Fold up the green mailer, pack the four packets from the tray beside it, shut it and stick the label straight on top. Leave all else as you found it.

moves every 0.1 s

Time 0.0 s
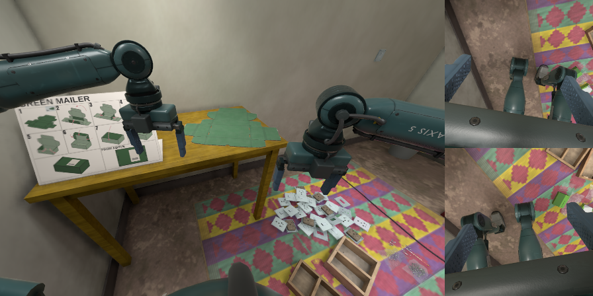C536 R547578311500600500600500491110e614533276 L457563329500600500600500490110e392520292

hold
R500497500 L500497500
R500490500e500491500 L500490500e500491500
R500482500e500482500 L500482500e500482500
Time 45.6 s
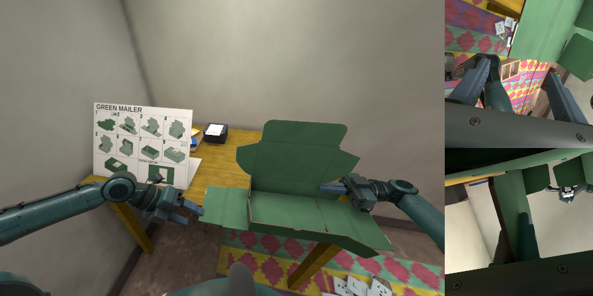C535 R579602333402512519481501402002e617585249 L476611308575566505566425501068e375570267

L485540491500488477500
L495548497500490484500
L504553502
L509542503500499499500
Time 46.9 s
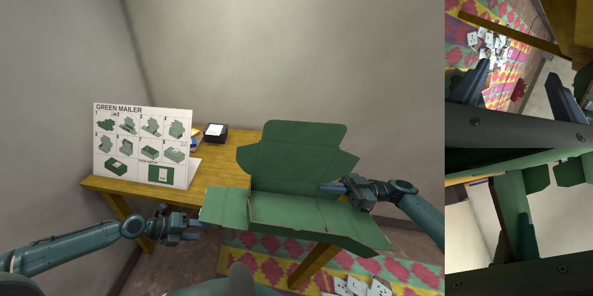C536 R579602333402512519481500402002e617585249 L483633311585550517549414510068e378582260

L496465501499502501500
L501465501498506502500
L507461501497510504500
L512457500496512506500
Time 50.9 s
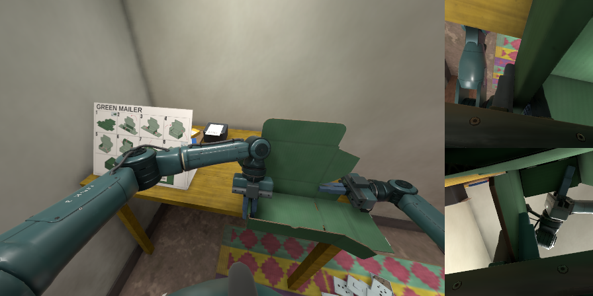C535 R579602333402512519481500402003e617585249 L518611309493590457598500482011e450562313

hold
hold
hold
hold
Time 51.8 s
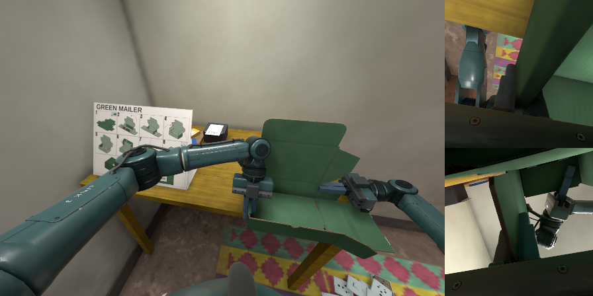C535 R579602333402512519481500402002e617585249 L518611309492590457598500482009e450562313

L501511499
L501516498497500501500
L500518497496500501500
L500521497495500501500
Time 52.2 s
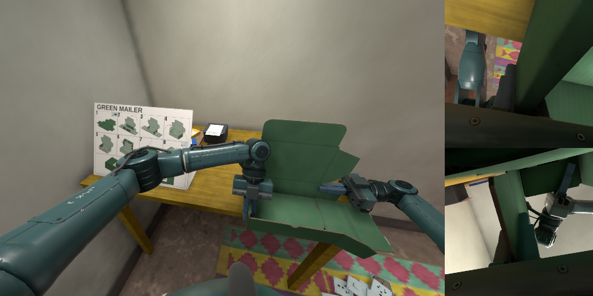C535 R579602333403512519481501402003e617585249 L519613310492590457598500482009e451563313

L500524497494500501506
L500524496
L500524495
hold
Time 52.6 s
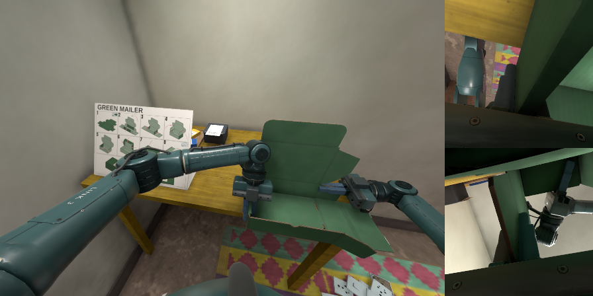C535 R579602333403512519481501402002e617586250 L519614311493592461598500482010e451563313

hold
hold
hold
hold
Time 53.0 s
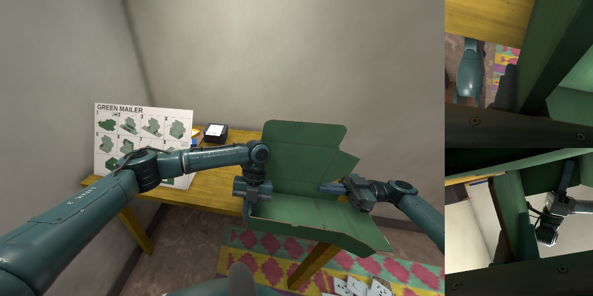C535 R579602333403512519481501402002e617586250 L519614311493592461598500482010e450563313

hold
R500504501499499500511 L499522493489500502490
hold
hold
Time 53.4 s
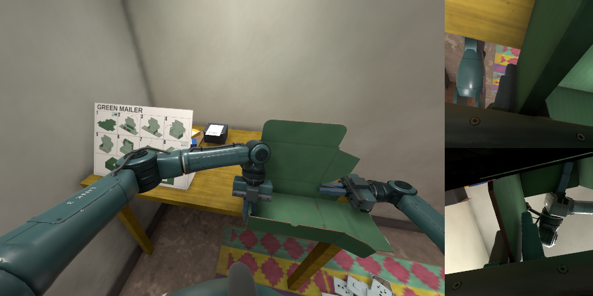C535 R579603333402512519481501402009e617586250 L519614311493592461598500482009e450563313

hold
R507501501499500497500 L499520494
R527500498497500489500 L499516494491500502500
R545499496496500481500 L499510495493500501500
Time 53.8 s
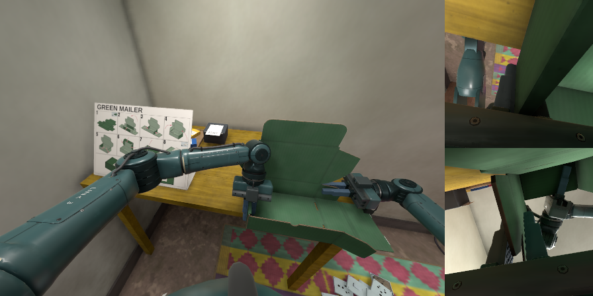C535 R584603332404519518482501402013e619583249 L519614310493592462598500482009e450563313

R552497494495499478500 L499505496495500501500
R545498495499498479500 L500502497496500501500
R526500500513493485500 L500501497
R509504505525486490500
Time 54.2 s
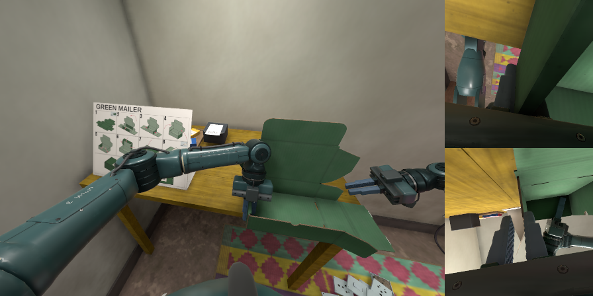C535 R602601330412546516487510401013e623573250 L519614310493592461598500482009e450563312

R502505507529483492500
R502504508530484493500
R503504508530484493500e496500507
R502505507530484493500e497499507
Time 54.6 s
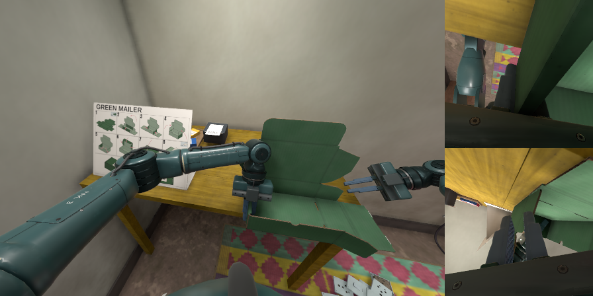C535 R603603333414548516514553416013e621574254 L519614310493592461598500482009e450563312

R502504507530484493500
R502504507530484492500
R502505508530484492500
R496505508526485493500
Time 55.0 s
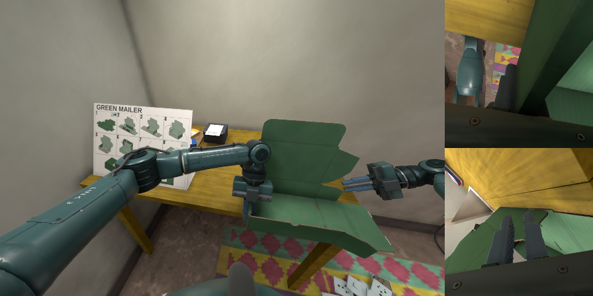C535 R604605336415549518537581454013e619575257 L519614310493592461598500482009e450563312

R476504508514491496500
R464504503506498498500
R476503482506504497500
R492501466510507496500
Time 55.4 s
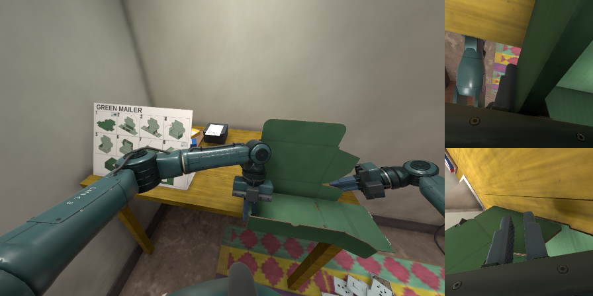C536 R593607335417551522544585470013e621579249 L519614310493592461598500482009e450563312

R494499468512507495500e522486437
R490499478513507494500 Le500500500
R484500483514507494500
R479500485513507494500e509474464
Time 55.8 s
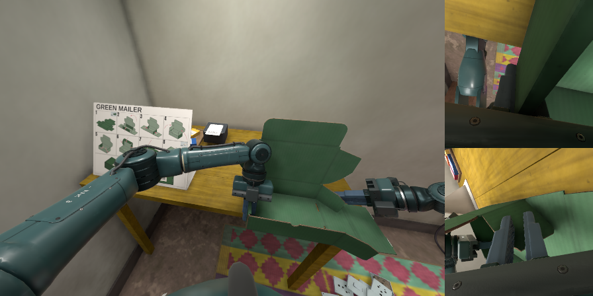C535 R590606324426551543549586482014e628572225 L518614310492592461598501481009e450562313

R475501488508504494500e508473478
R473501493504501494500
R474501500501500495500
R476501505499499496500
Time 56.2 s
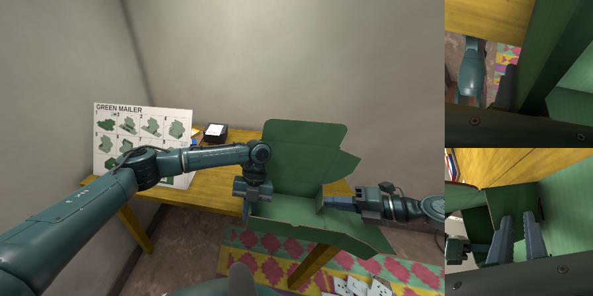C535 R579606321433554550556582486013e631563221 L518614310492592461598501481009e450562313

R480501509498498496500
R483501512498499497500
R487501515
R490501515
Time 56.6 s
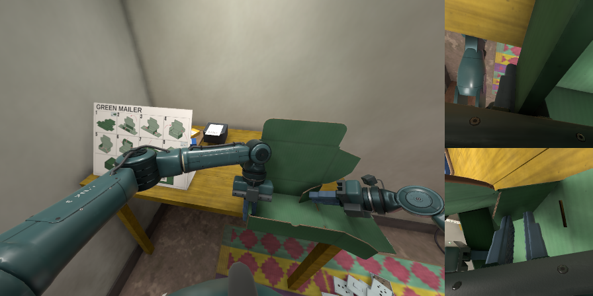C535 R571606326434558548560579486013e629569228 L519614310492592461598500482009e450562313

R494500513
R498500510
R499500507
R500501504
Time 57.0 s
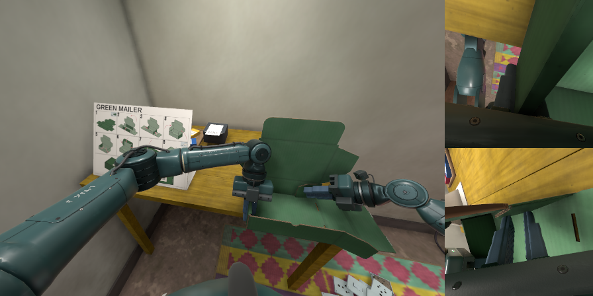C535 R569606331434558547560579486013e627574232 L519614310493592461598500482009e450562313

hold
hold
hold
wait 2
R505502488
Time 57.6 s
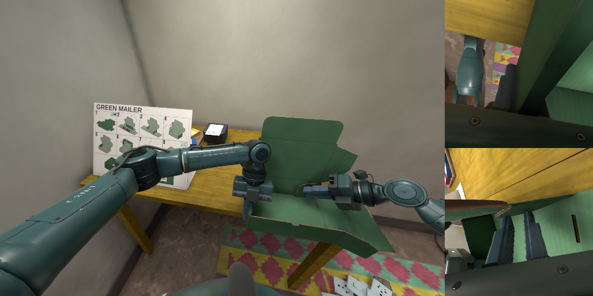C535 R569606330434558548559579486013e627574232 L519614310493592461598500482009e450562313

R510504476
R515503476501500502500
R520501484501500504500
R525500491502501505500
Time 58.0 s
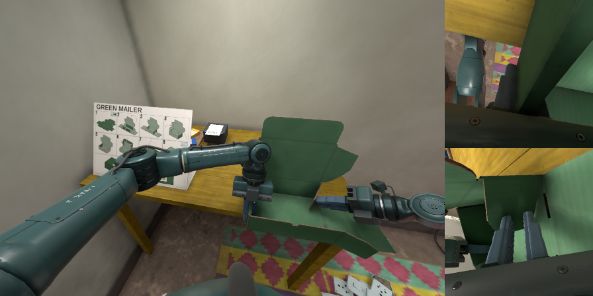C535 R577607321432555549556582486013e631564222 L519614310493592461598500482009e450562313

R527498493502501505500
R520489486499497502500
R509478476497491499500e501489486
R503473469496488498500e497503483
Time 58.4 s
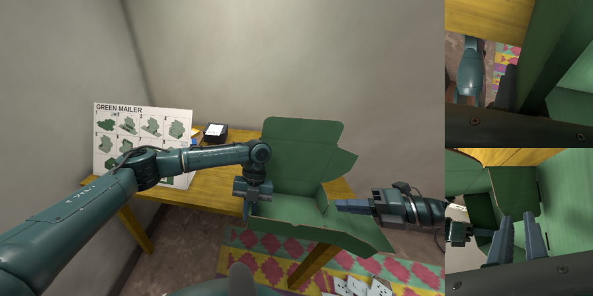C535 R585600313428554544555583490013e631559216 L519614310493592461598500482009e450562313

R504473465495488498500e495509482
R500480461492488498500
R492490457490487498500
R487497455488487499500
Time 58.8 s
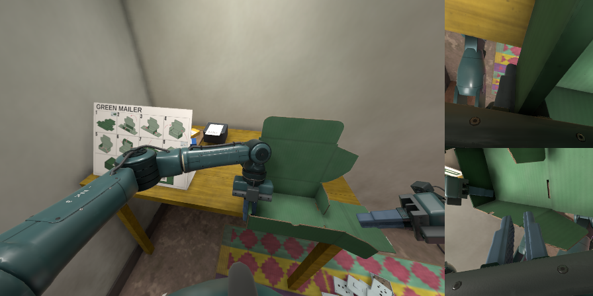C535 R584593295423559524559580491013e629563209 L519614310492592461598500482009e450562313

R485500454486488500500e496503489
R486509459491490499500e493507484
R488520467500494499500e486517476
R493532480505497499500e485518477
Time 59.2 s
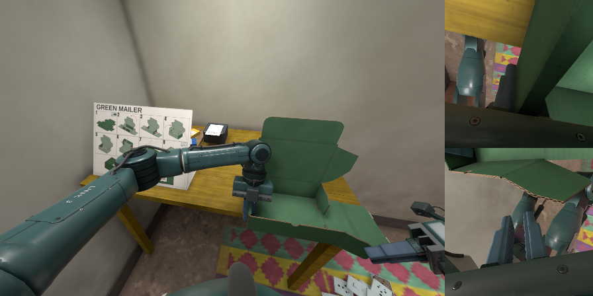C535 R578598279421561511561579493013e625568201 L519614310492592461598500482009e450562313

R499541495507499499500
R515535514506500499500
R534521531
R533508536
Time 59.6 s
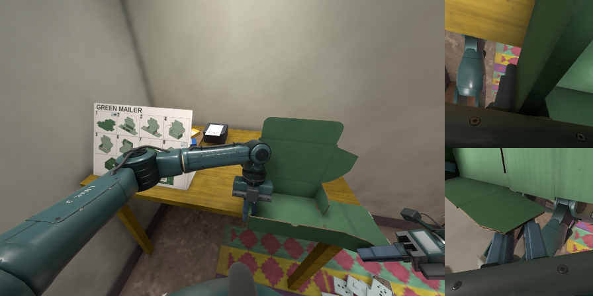C535 R587611287422561514561579498013e625570203 L519614310492592461598500482009e450562313

R518501531
R505499528
R499499528
R493499526
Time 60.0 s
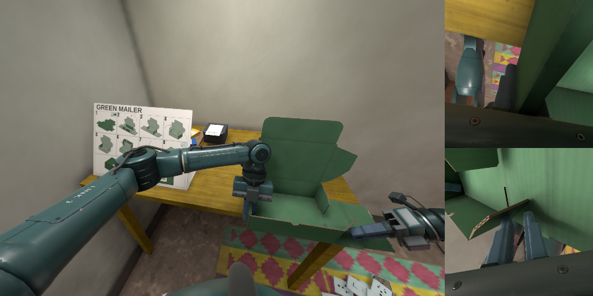C535 R588611299422561513562579498013e630563217 L519614310493592461598500483009e450562313

R487499524501501499500 L498503498
R481500521502501499500
R476500516503501500500
R474499509
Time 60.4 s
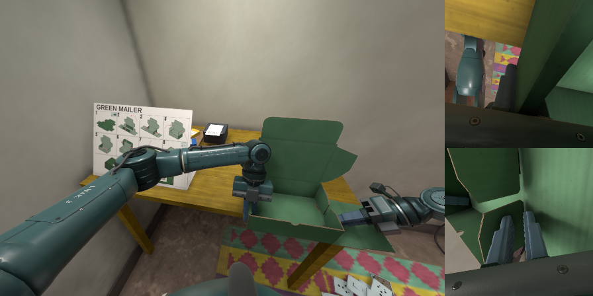C535 R579611307423561516562578500013e629568224 L519614310493592461598500482009e450562313

R476499503502500500500
R477500498502500500500
R477500494
R480500490501500500500
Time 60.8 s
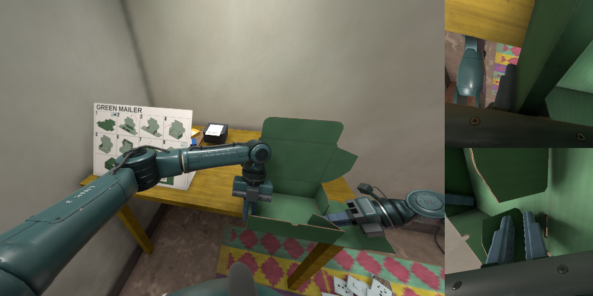C535 R569610306423561517562578502013e629570224 L518614310492592461598500482009e450562313

R483500488
R488501489
R492501491
R495501495
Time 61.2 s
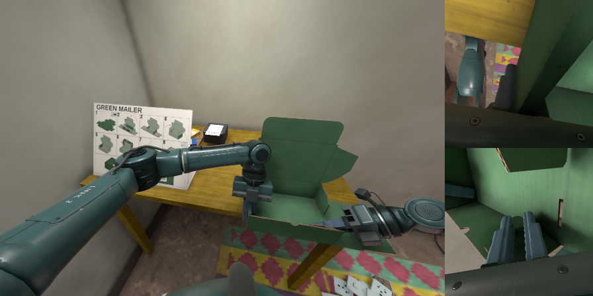C535 R564611301423561517563578502013e629567221 L518614310492592461598500482009e450562313

R498501498
hold
hold
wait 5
R500500499
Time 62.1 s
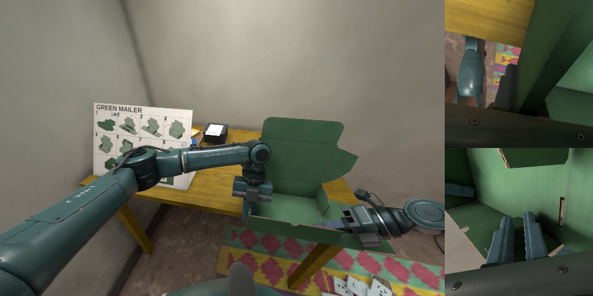C535 R564611301423561517562578502014e630567221 L518614310492592461598500482009e450562313

hold
hold
R515495511500500500540
R530490520500500500540
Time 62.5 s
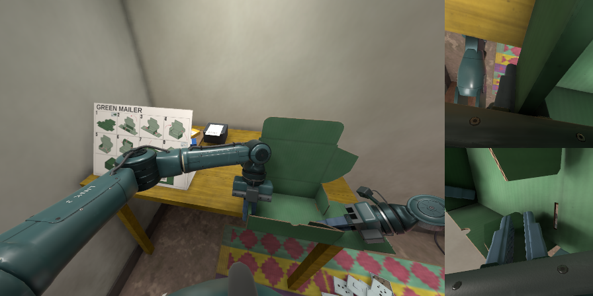C535 R569609304423561517563578502018e630567221 L518614310492592461598500482009e450562313

R537489519499500500540
R539490511498500500540
R542490501497500500536
R542491492497500500500
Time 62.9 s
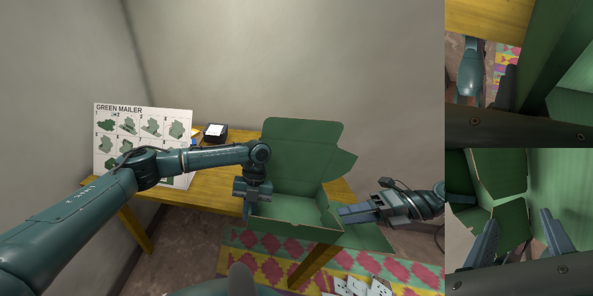C535 R587605307423561515562578500054e630566224 L518614310492592461598500482009e450562313

R532495486499502501500e503486485
R520499484500504501500e498501478
R516500483501505501500e493516476
R517500483501505501500e489523475
